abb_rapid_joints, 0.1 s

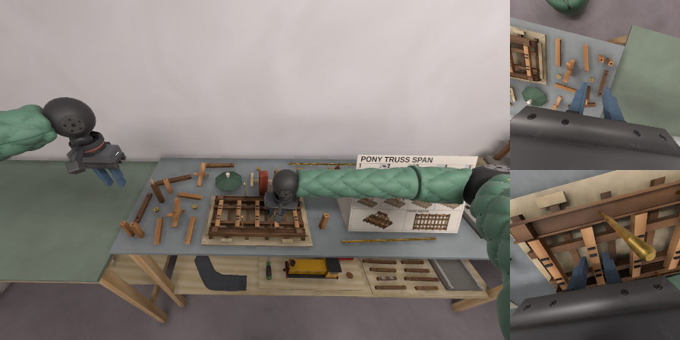R joints 70 41 -97 122 58 -77 84, 600 -68 930, 14 7 -99, -2 100 6, 27. L joints 89 83 -90 131 89 -89 49, 541 428 1160, 0 0 -100, 0 100 0, 28. Torso joints 829. Base. Head 1 43. Camera 144 5 1593, 73 2 -69, 3 -100 0
T_ROB_R: MoveAbsJ [70.0,41.0,-96.8,122.1,58.0,-76.9,84.3], vmax, fine, tool0;
T_ROB_R: g_MoveTo 27.3;
T_ROB_L: MoveAbsJ [89.3,83.0,-90.0,131.5,89.1,-89.3,48.7], vmax, fine, tool0;
T_ROB_L: g_MoveTo 28.0;
Set_torso [829.2];
Set_base [0.0,0.0,0.0];
Set_head [1.4,43.0];

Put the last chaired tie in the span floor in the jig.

T_ROB_R: MoveAbsJ [69.9,41.0,-96.8,122.1,58.0,-76.7,84.1], vmax, fine, tool0;
T_ROB_R: g_MoveTo 32.1;
Set_head [1.3,42.9];
